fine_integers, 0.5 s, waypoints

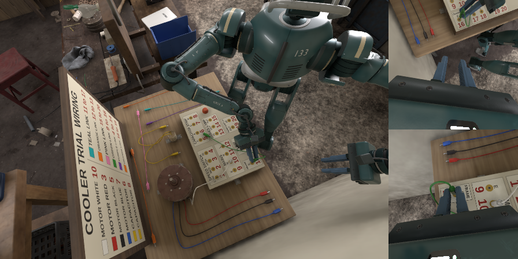R 441 54 849, 50 50 -71, 72 -69 2, 12. L 420 262 980, 9 -51 -85, -98 -19 0, 25. Base. Camera 698 -46 1598, -35 -23 -91, -40 91 -8
44071,5367,84855,-24566,-10573,-10165,1242,41961,26249,98011,21041,-17403,5863,2542,0,0,0

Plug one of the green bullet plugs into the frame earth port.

44359,5211,83797,-24495,-10377,-10302,0,41978,26260,98010,21043,-17403,5862,2542,1,12,4
